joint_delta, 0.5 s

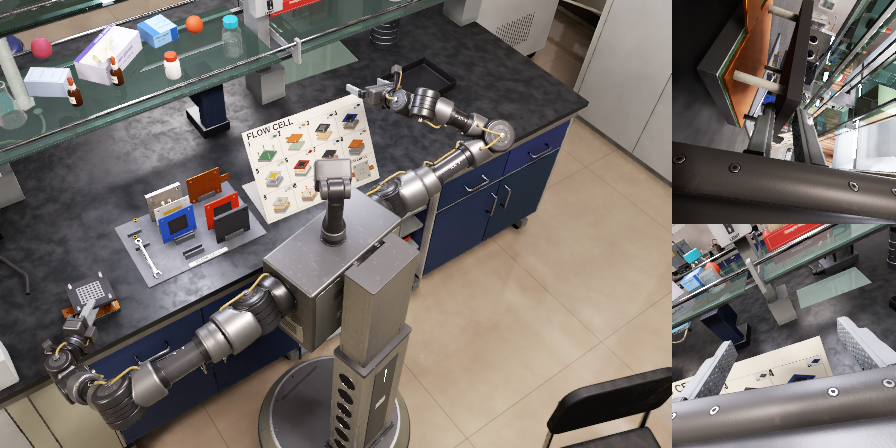R joints 61 113 -19 139 -61 -16 -28, 404 -540 367, 93 -22 -29, -28 -94 -18, 110. L joints 57 81 -91 83 24 53 -5, 532 482 70, 57 -81 -9, 11 -4 99, 20. Torso joints 649. Base. Camera -672 852 1710, 42 -50 -76, -74 -67 3

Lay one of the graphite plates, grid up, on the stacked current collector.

R499500500500500500500500 L631519482530174470441505 B500500500
